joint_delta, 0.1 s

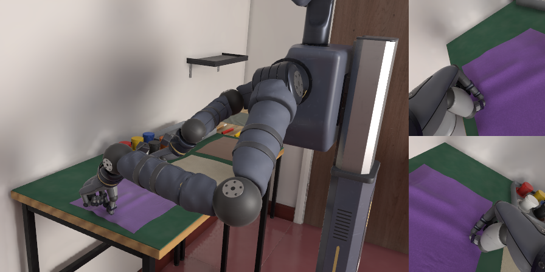R joints 63 -15 -97 82 -154 86 -71, 428 231 14, 1 20 -98, 100 -7 0, 0, tips 15 36 124, 17 47 124, 7 44 71, -10 40 63, -21 39 57. L joints -18 56 14 107 66 -56 4, 444 421 14, -2 -20 -98, -100 7 0, 0, tips 15 -31 124, 18 -43 123, 6 -43 72, -10 -41 64, -21 -39 58. Torso joints 651. Base. Camera -226 1129 541, 45 -84 -31, -87 -49 5

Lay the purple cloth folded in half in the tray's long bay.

R500500500499500500500500t500503501i500500501m499500503r500500503l500500503 L501499498498500502498500t500492498i500504499m500500497r500500497l500499497 B500500500
